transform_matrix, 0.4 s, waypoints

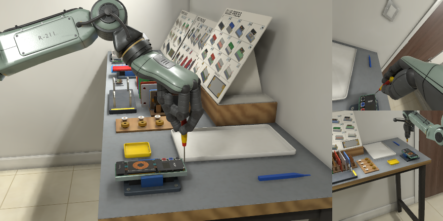R 619 -240 146, 11 -7 -99, 53 -84 12, 1, tips 21 45 148, 32 67 150, 8 63 149, -14 51 69. Base. Camera 245 -787 425, 49 80 -35, 85 -52 0
matrix: 0.842 0.528 0.107 0.619 0.536 -0.841 -0.071 -0.240 0.052 0.118 -0.992 0.146; gripper: 0.001; thumb: 0.021 0.045 0.148; index: 0.032 0.067 0.150; middle: 0.008 0.063 0.149; ring: -0.014 0.051 0.069
base: 0.000 0.000 0.000

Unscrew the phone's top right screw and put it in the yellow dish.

matrix: 0.999 0.013 0.043 0.623 0.018 -0.993 -0.118 -0.238 0.041 0.118 -0.992 0.145; gripper: 0.000; thumb: 0.022 0.050 0.147; index: 0.030 0.060 0.148
